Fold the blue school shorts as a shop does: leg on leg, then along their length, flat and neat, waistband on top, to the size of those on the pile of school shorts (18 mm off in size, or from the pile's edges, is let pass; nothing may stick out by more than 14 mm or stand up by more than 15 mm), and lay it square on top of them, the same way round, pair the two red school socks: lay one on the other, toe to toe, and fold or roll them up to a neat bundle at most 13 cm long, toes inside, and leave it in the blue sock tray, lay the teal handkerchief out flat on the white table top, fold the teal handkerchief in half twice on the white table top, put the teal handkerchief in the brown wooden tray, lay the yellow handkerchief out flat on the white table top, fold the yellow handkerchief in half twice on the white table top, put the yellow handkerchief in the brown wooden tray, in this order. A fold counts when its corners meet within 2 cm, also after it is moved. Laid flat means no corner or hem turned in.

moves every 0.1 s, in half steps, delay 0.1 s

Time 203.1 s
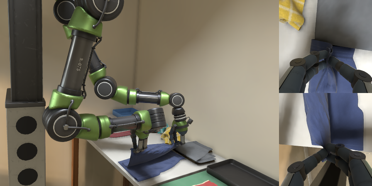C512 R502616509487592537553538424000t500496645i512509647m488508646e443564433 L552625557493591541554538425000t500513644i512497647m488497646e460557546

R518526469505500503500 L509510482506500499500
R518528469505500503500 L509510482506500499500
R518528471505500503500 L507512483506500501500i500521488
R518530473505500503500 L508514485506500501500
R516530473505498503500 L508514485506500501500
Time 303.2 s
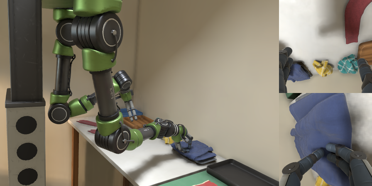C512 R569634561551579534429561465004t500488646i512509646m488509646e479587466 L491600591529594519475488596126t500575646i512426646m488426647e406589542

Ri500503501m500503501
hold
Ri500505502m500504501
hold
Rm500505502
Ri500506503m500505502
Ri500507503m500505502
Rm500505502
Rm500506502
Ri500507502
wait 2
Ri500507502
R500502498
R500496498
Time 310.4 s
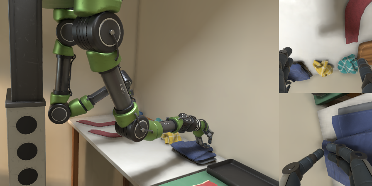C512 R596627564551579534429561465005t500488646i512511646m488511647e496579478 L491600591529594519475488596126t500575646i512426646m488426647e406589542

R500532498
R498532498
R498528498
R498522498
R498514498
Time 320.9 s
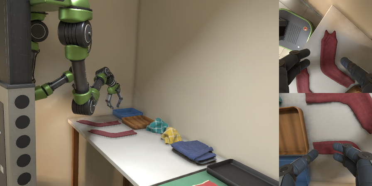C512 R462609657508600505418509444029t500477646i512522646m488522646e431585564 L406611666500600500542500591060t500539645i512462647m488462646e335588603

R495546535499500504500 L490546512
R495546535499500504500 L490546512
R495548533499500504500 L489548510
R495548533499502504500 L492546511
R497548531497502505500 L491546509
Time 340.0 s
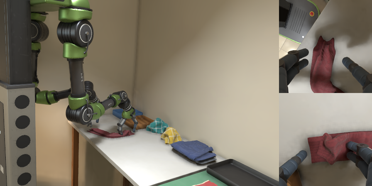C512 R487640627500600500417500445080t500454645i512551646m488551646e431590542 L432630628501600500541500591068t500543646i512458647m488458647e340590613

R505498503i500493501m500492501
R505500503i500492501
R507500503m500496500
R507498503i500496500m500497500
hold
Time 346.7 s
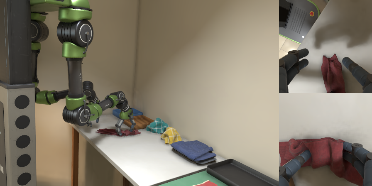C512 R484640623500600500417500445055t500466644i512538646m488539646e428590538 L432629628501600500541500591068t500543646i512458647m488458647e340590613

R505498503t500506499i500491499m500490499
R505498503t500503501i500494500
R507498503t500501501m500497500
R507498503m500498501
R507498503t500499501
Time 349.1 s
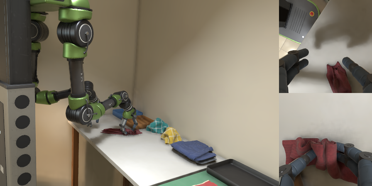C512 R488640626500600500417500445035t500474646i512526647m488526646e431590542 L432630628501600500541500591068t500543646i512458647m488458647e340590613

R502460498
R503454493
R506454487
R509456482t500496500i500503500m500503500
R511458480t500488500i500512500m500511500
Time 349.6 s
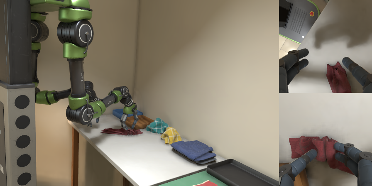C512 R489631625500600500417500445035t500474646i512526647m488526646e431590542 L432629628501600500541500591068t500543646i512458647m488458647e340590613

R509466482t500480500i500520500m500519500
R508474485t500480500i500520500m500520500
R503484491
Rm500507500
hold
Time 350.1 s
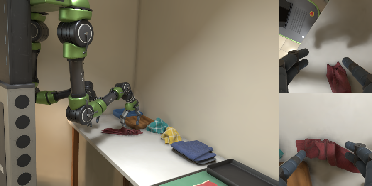C512 R491626622500600500417500445080t500451646i512548647m488548646e431590542 L432629628501600500541500591068t500543646i512458647m488458647e340590613

hold
Ri500501500
Rt500504500i500496500m500496500 Lt500499500m500501500
R500498500t500511500i500488500m500488500 L502498498t500496500i500503500m500503500
R502496502t500511500m500488500 L504498499500498500500t500499500i500500499m500500499
R503496506t500511500i500488500m500488500 L510500500500496500500i500501500m500501500
R505496507t500512500i500488500m500488500 L512500502500494500500m500499500
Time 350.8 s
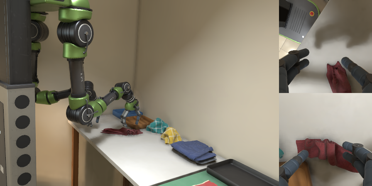C512 R491625622500600500417500445065t500458646i512540647m488540647e431590542 L433629628501600500541500591065t500541646i512459647m488459647e340590613

R505496509t500512500i500488500m500488500 L516500502500494500500
R505494509t500513500i500488500m500488500 L516498502500494500500
R505494509t500513500i500487500m500488500 L516498502500494500500
R503494510t500512500i500488500m500488500 L516498502500492500500
R503496510t500506498i500495499m500495499 L516498502500492500500
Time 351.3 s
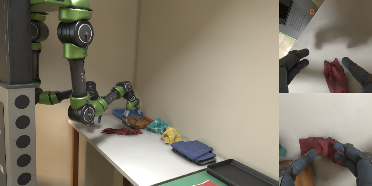C512 R493624624500600500417500445029t500477646i512523647m488523647e433589544 L436629628500600500537500593066t500542646i512459647m488459647e345590613

R503496510t500503500i500497500m500497500 L516498500500492500500
R505496509t500505499i500496499m500497499 L514500500500492500500
R505496509t500511496i500491497m500491497 L516500502500492500500
R505496509t500502499i500498499m500498499 L516500502500492500500
R505496509t500496501i500502501m500501501 L516498502500492500500
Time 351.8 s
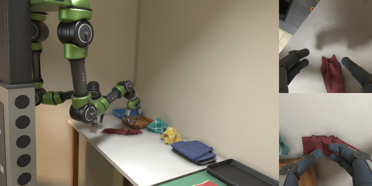C512 R494624627500600500417500445009t500488644i512513646m488514645e434589546 L440629629500600500531500595066t500542646i512459647m488459647e350590613

R505496509 L514498502500492500500
R505496509i500502501 L516498502500492500500
R505496509t500499501 L516500502500490500500
R505496509 L516500500500490500500
R505498509 L516498500500488500500
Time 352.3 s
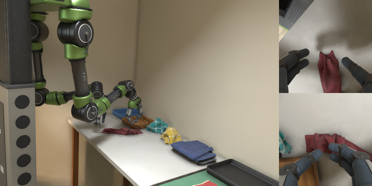C512 R496623629500600500417500445013t500484645i512514646m488515646e436588549 L444630629500600500525500597066t500542646i512459647m488459647e355590613

R505498509 L516498500500488500500
R503500510 L516500500500486500500
R504500512 L516502500500488500500
R504502512 L514506498500490500500
R505504509 L512508498500492500500
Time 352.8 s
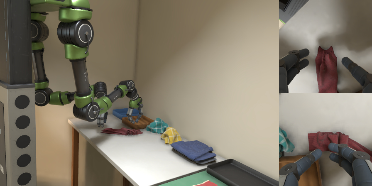C512 R497623631500600500417500445013t500484646i512514646m488515646e437588551 L448630629500600500516500599066t500542646i512459647m488459647e360589613

R503506508 L508512499500492500500
R503508506 L506512499502492500500
R501510504 L504514497502492500500
R500512502 L504514497
R500510502 L502514498500496498500
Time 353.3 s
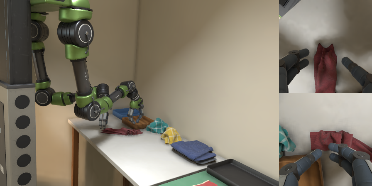C512 R498625633500600500417500445013t500484646i512514646m488515646e438588552 L450632629500600500510500599066t500542646i512459647m488459647e363589613

R500508500 L500510500500496498500
R498504500 L500506500
hold
hold
hold
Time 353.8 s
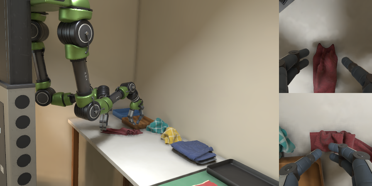C512 R498627633500600500417500445013t500484646i512514646m488515646e438588552 L450635629500600500508500600066t500542646i512459647m488459647e363589613

R498504498 L498500498
R498510498 L498504498
R498518498 L498508498
R500524500 L498510500
R500528500 L498512500
R500530500 L498512500
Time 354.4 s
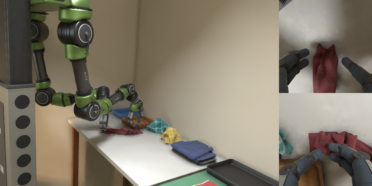C512 R498630633500600500417500445013t500484646i512514646m488515646e438588552 L450636629500600500508500600066t500542646i512459647m488459647e363589613

R498530498 L498514498
R498530498 L498514498
R498530498 L498514498
R498528498 L498514500
R498524500 L500514500
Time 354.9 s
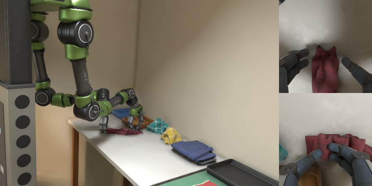C512 R498637633500600500417500445013t500484646i512514646m488515646e437588551 L450639629500600500508500600066t500542646i512459647m488459647e363589613

R498518500 L500512500
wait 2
R500500498
Li500499500
hold
Lt500496500i500504500m500504500
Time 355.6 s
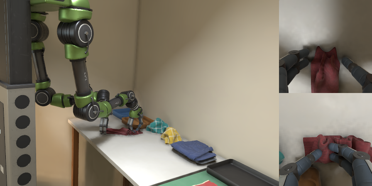C512 R498640633500600500417500445013t500484646i512514646m488515646e437588551 L450641629500600500508500600066t500542646i512459647m488459647e363589613

R498502498 Lt500495500i500505500m500505500
Lt500495500m500505500
R498504500 Lt500495500i500505500m500505500
Lt500495500i500505500m500505500
Rm500500501 Lt500495500i500505500m500505500
Ri500501501 Lt500495500i500505500m500505500
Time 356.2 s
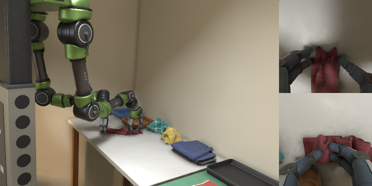C512 R498640633500600500417500445013t500485645i512514646m488515646e437588551 L450641629500600500508500600053t500535646i512464647m488466647e363589613

Lt500495500i500505500m500505500
Lt500495500i500505500m500505500
Lt500495500i500505500m500505500
Lt500495500i500505500m500505500
Lt500495500i500505500m500505500
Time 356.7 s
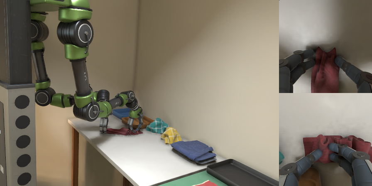C512 R498640633500600500417500445013t500485645i512514647m488514647e437588551 L450641629500600500508500600040t500527646i512469647m488472647e363589613

Lt500495500i500505500m500505500
Ri500501500 Lt500495500i500505500m500505500
Rm500501500 Lt500495500i500505500m500505500
Rt500499500 Lt500495500i500505500m500505500
Lt500495500i500505500m500505500
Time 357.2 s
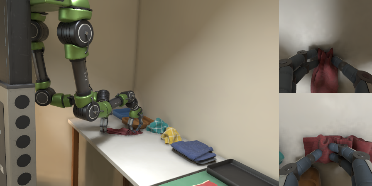C512 R498640634500600500417500445013t500485645i512515647m488514647e437588551 L450641629500600500508500600026t500520646i512476647m488480647e363589613

Lt500495500i500505500m500505500
Lt500495500i500505500m500505500
Lt500495500i500505500m500505500
Lt500495500i500505500m500505500
Lt500494500i500505500m500506500
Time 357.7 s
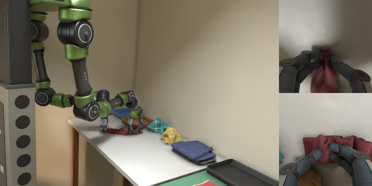C512 R498640634500600500417500445013t500484645i512515646m488515647e437588551 L450641629500600500508500600012t500513646i512483647m488487647e363589613

Lt500494500i500505500m500506500
Lt500494500i500506500m500506500
L498502498t500493499i500506499m500507499
Rt500499501 Lt500498498i500507499m500509498
Lt500498498i500508499m500505498
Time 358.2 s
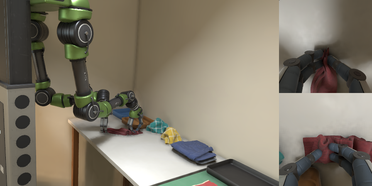C512 R498640633500600500417500445013t500484645i512515646m488515647e437588551 L450641629501600500508500600004t500511647i512488648m488491648e363589613

Lm500504498
Ri500501501 Li500508499
Li500508499
Li500509499
Lt500495498i500505498m500505498
Lt500490496i500508496m500508497
Rt500499500 Lt500486494i500511494m500511495
L496500501500502500500t500485493i500512494m500512495
L494496501
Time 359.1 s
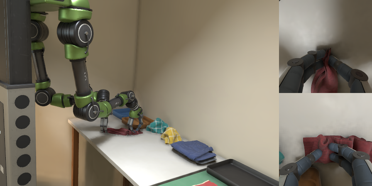C512 R498640633500600500417500445013t500484646i512515647m488515647e437588551 L450641629500600500508500600003t500512646i512492648m488492648e363589613

L490490502500504500500t500486494
R498502498i500501500 L484486500
L480484501500504500500
L476488500500504500500
L476490502500506500500
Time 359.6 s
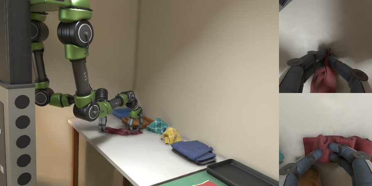C512 R498640633500600500417500445013t500484645i512515647m488515647e437588551 L448639629500600500510500599003t500511646i512492648m488492648e360589613

L474494502500508500500
L474496502500508500500
L474498502500508500500
L474498500500506500500
L474498500500506500500
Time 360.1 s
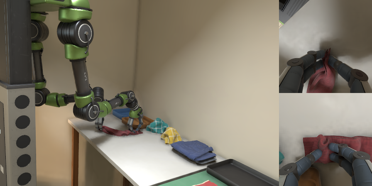C512 R498640633500600500417500445014t500484645i512515647m488515647e437588551 L442638630500600500515500599003t500511646i512492648m488492648e354590613

L474498500500506500500
L474500502
L478500501500504500500
L480500501
hold
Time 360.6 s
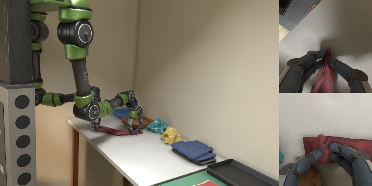C512 R498640633500600500417500445014t500484645i512515647m488515647e437588551 L437638630500600500519500598003t500511646i512492648m488492648e349590613

L494498499500502500500
L496500501
Rm500500501
L498500500
hold
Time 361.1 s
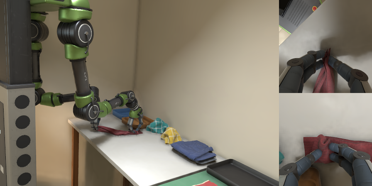C512 R498640633500600500417500445014t500484645i512515647m488514647e437588551 L436637630500600500520500598003t500511646i512492648m488492648e347590613

L496500499
Rm500500499 L494500499
L490502498
L486502498
L484504498
Rm500500501 L486504500
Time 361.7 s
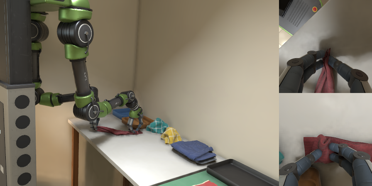C512 R498640633500600500417500445014t500484645i512515647m488515646e437588551 L435638630500600500520500598003t500511646i512492648m488492648e346590613

L494504501500502500500
L502502502500504500500
Ri500500501 L508502501
L512500500500504500500
L512500500
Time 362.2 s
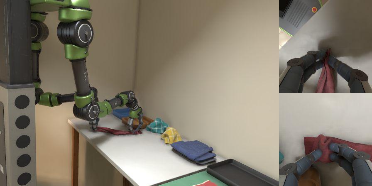C512 R498640634500600500417500445014t500484645i512515647m488515647e437588551 L435639631500600500522500598003t500511646i512492648m488492648e345590613

L510498500
L506498501502502500500
hold
Rt500500501
Ri500500499m500500499
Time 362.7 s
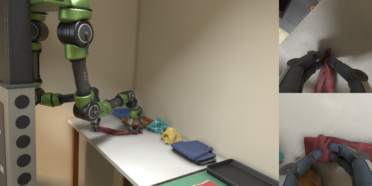C512 R498640634500600500417500445014t500484646i512515647m488515647e437588551 L436639631500600500523500597003t500511646i512492648m488492648e346590613

L500500498
hold
Rt500498500i500501500m500501500
R498494498
R498482498t500497500i500501501
R499464496500502500500
R503446493500504500500i500501500
R507440483500506500500t500501500
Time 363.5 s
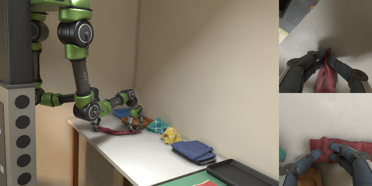C512 R498637633500600500416500445017t500482646i512516647m488515646e437588551 L437639631500600500523500597003t500511646i512492648m488492648e347590613

R512442470500508500500
R516452457500508500500
R519458451500508500500
R520470444500512500500
R519482440502514498500
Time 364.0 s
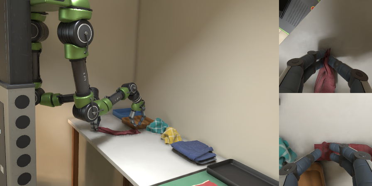C512 R501626626500600500413500450016t500483646i512516647m488515646e437588549 L437639631500600500523500597003t500511646i512492648m488492648e346590613

R516492435502518498500
R514496433503518495500
R512498433503520495500
R510498432503518495500
R510498432503518495500
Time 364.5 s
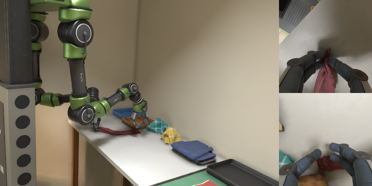C512 R505624612503600502408503462016t500483646i512516647m488515646e433589542 L437639631500600500523500597003t500511646i512492648m488492648e346590613

R508500432503516495500
R508500432503516495500
R506500434503514495500
R505498441501512496500
R503498453501510496500
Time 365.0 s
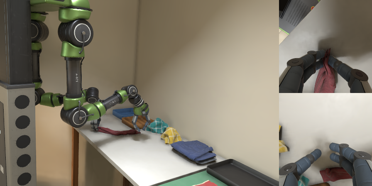C512 R507624598506600505404507473016t500483646i512516647m488515646e426590534 L437639631500600500523500597003t500511646i512492648m488492648e347590613

R501498469
hold
hold
hold
R501498496t500498499i500502500m500503500 L500496500500500502500
R506496489t500489499i500510500m500511500 L500492500501500504500
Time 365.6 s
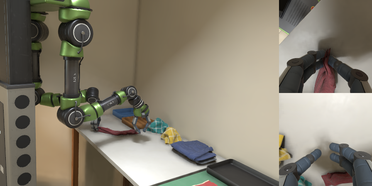C512 R508624593508600505403509476016t500483646i512516647m488516646e423590531 L437639631500600500523500597003t500511646i512492648m488492648e347590613

R511494482498500502500t500481500i500518500m500519500 L502486500501500508500
R514492476t500476500i500524500m500524500 L504484497502498512500
R516490473t500474500i500527500m500527500 L506480497502498516500
R518490471498500502500t500473500i500528500m500527500 L508480497502498516500
R518490471t500477500i500524500m500526500 L510480497503498518500
